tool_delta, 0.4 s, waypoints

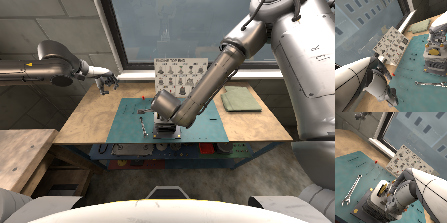R -29 460 361, -1 100 3, -3 -3 100, 0, tips 18 39 122, 20 60 122, 7 47 77, -11 43 68. L -286 372 447, 0 100 0, -58 0 -81, 13, tips 16 -30 123, 18 -72 124, 7 -47 80, -11 -44 71. Base. Head 0 50. Camera 668, 0 77 64, 100 0 0

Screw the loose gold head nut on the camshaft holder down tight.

R500500500499498539500t501511495i501491495m501501496r500501495 L500500500500500500499t500500500i500500500m500500500r500500500 B500500500
